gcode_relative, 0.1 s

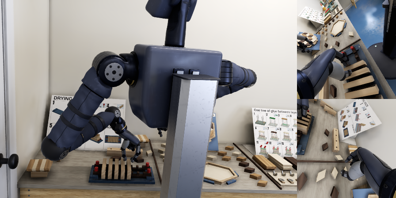R 389 -186 992, 0 0 -100, 73 68 0, 15, tips 15 26 124, 15 68 126, 6 43 74, -10 40 66, -21 39 59. L 253 60 947, 1 8 -100, 17 98 8, 17, tips 15 -29 124, 24 -60 126, 6 -61 125, -10 -42 56, -22 -42 51. Base. Camera -812 469 1491, 89 -40 -22, -39 -92 9

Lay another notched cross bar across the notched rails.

T1 G91 G1 X0.0 Y0.0 Z0.0 A0.0 B0.0 C0.0 S14.9
T2 G91 G1 X8.3 Y10.6 Z6.3 A0.1 B-0.3 C6.5 S28.8
T2 M100 (middle) 0.0 -1.3 -0.1
T2 M100 (little) 0.5 1.1 1.6
